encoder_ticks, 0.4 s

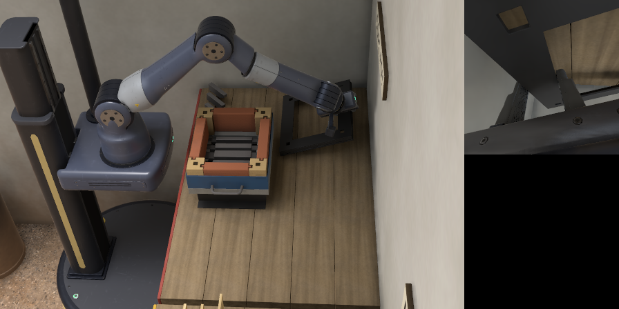R joints -2 60 59 49 53 57, 695 156 78, 25 62 -75, -95 0 -32, 40. Torso joints 410. Base. Camera 642 -1453 1465, -13 71 -69, 99 11 -8
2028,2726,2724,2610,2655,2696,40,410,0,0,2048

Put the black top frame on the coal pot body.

2028,2614,2885,2763,2537,2466,0,410,0,0,2048
